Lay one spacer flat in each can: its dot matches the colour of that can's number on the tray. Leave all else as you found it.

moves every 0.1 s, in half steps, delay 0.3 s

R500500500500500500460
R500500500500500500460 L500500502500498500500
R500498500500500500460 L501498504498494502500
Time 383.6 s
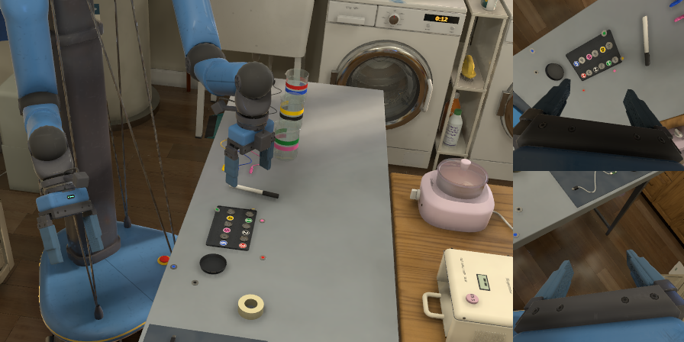C534 R426717488531577444444468424094e380690594 L509700542500600500570500571094e480665613

R502498502 L504498507497490505500
R505500503 L507498513495484507500
R507500505502498498460 L510498518493476507500
R511500504502498498460 L512498520492470510500
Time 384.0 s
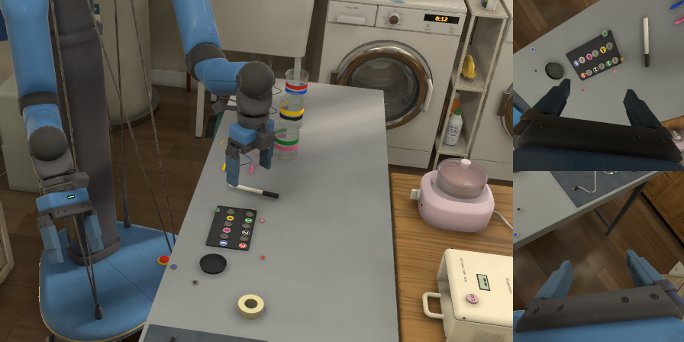C534 R426717488531577444444468424079e380690594 L510699543498600499567502574094e481666613

R515500505501498496500 L515500522492466512500
R520500508501496496500 L515498522492466512500
R522502510503496495500 L515496524492466512500
R525502511503496493500 L515496524493466514500
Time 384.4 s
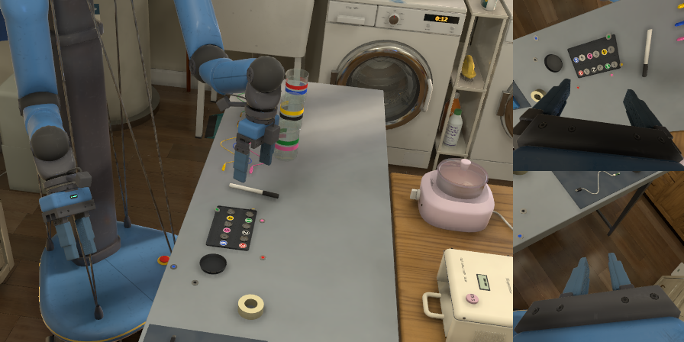C534 R429717489534577445444470423024e380690594 L512699547492599492548511587094e483669618

R525500511503494493500 L515496524493466514500
R524502509503494495500 L515496522492466512500
R524502509503496495500 L515496522490466512500
R524502509503496495500 L515498522490466512500
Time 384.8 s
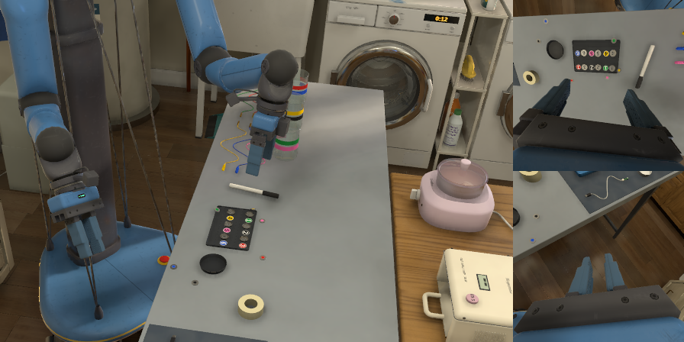C534 R434718492539576448446474420024e380690594 L516698552485597483522520595094e485672625

R524502509503496495500 L515498524492466512500
R525502511503496493500 L517496523492466512500
R525502511503496493500 L517496523492466512500
R522502510503496495500 L517496523492466512500
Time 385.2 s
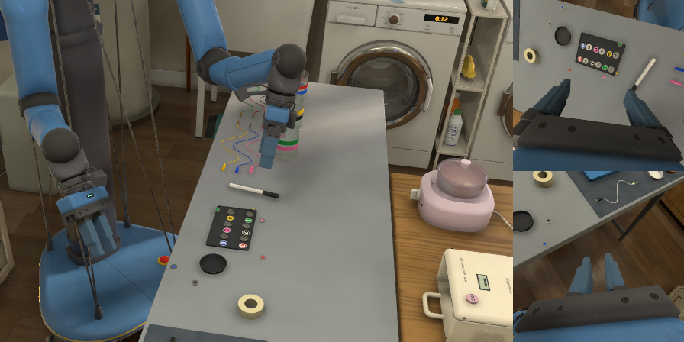C534 R439718493543576451447477418024e381690593 L519698557483595473498527596094e486675630

R524502509501494496500 L517498523492466512500
R524502509501494494500 L516498521490466512500
R524502509503496493500 L517496523490466512500
R524502509503496495500 L517496523492466512500
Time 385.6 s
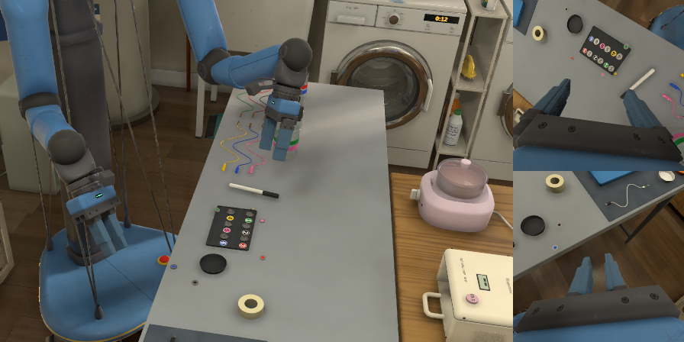C534 R444719496547575454449481416024e381690593 L523697562483591463470531590094e485678637

R522504510503496495500 L519496523492466512500
R522504510503496493500 L519496523492468512500
R524504509503496493500 L519496523492466512500
R524504509503494495500 L517498523492466512500
